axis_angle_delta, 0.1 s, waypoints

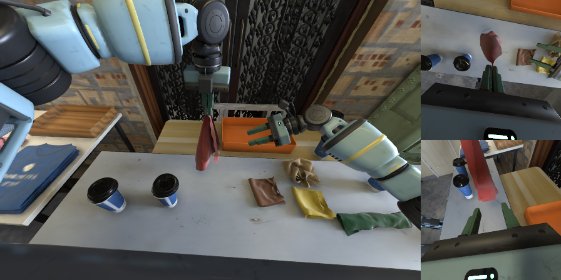R 553 -130 259, 6 86 -50, 100 -4 4, 46. L 528 32 390, 0 1 -100, -8 -100 -1, 2. Base. Head 3 45. Camera 160 4 630, 71 4 -71, 5 -100 0

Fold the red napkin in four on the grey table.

right position: -0.4 0.8 -1.0; rotation: 0.67 -0.58 -0.47 5.2; gripper: 4.1
left position: -0.6 0.0 0.2; rotation: 0.00 0.00 1.00 17.8; gripper: 0.5
base: 0.0 0.1 0.0
head: 0.3 0.0
